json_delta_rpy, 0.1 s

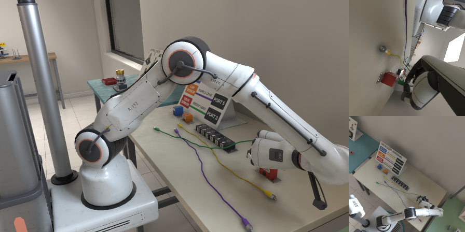R 568 -146 85, 64 69 -34, -74 67 -2, 0, tips 24 52 154, 27 76 155, 9 61 101, -14 56 89, -30 55 81. Base. Camera -37 -744 529, 38 85 -35, 90 -43 -4

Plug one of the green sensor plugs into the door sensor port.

{"arm": {"grip": 0.03, "index": {"index_x": -0.2, "index_y": 2.1, "index_z": 1.0}}}
